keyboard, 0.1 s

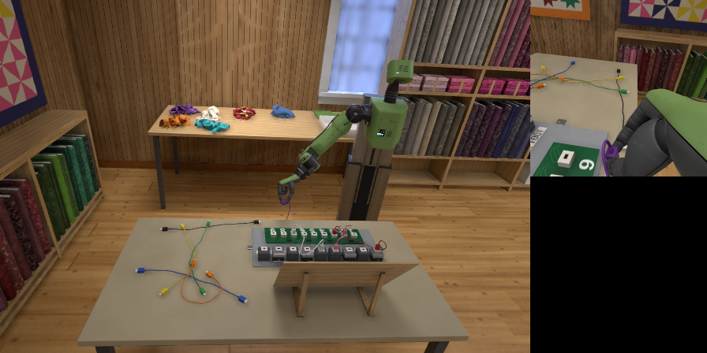R 137 818 1286, -9 88 -47, -99 -5 10, 2, tips 15 33 124, 16 57 126, 7 45 63, -10 44 55. Base. Camera 1801, 3 47 88, 100 -6 0

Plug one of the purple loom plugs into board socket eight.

> w1 x2
